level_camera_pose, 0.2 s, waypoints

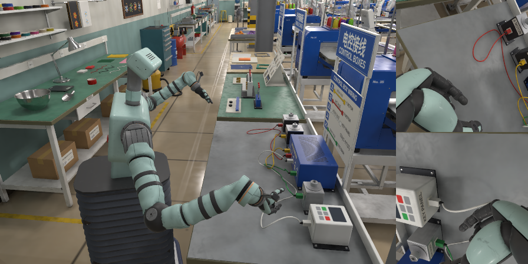R 261 639 826, 79 5 62, -6 100 -1, 33, tips 12 8 105, 13 70 105, 6 37 62. L 56 589 1714, 45 25 -86, -43 -78 -45, 16, tips 13 -19 104, 13 -60 105, 5 -37 62. Base. Camera 815, -1 42 91, 100 3 0
R565660457579505562494600499033t500500500i500500500m500500500 L514647678545525414457422455016t500500500i500500500m500500500 B500500500

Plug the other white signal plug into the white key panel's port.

R563657457578504562494600500033m499501499 L514647678545525414457422455017m500499499
